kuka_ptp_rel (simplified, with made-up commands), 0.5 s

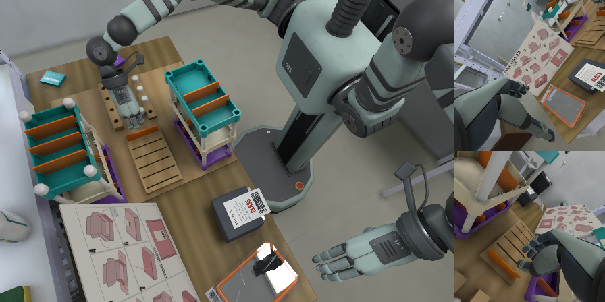R joints 113 13 42 55 14 -63 -98, 600 -79 922, -1 0 -100, -5 100 0, 16, tips 12 25 104, 18 54 106, 3 54 105, -10 54 102. L joints 160 -3 -86 109 -76 -30 -19, 341 447 1118, 0 0 -100, -100 0 0, 81, tips 13 10 103, 18 -89 104, 3 -89 105, -11 -90 102. Torso joints 651. Base. Camera 575 385 1576, -24 -37 -90, -91 41 8

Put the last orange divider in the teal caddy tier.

R: PTP_REL {A1 -4.24, A2 0.06, A3 -0.92, A4 0.25, A5 -2.34, A6 3.50, A7 -0.94}
R: GRIP(15.9)
